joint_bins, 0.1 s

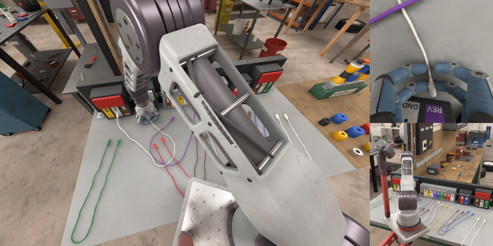R joints -56 56 86 0 38 -76, 600 532 -3, 1 1 -100, -68 73 0, 11, tips 18 -14 130, 18 13 130, -18 13 131, -18 -13 131. Torso joints 484. Base. Head 16 55. Camera 242 210 594, 55 16 -82, 28 -96 0

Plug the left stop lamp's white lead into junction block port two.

128 128 128 128 128 128 9 128 129 128 128 127 128 128 131 127 128 126 128 128 128 128 128 128 128
